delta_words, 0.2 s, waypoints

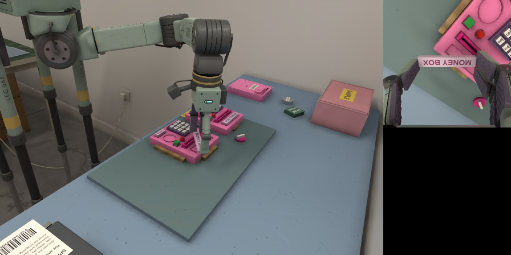R 47 372 565, 0 100 0, -13 0 99, 83. Base. Camera 451, 3 52 85, 100 -6 0

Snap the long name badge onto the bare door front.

R right 6 down 1 away 19 cw 24 close 9
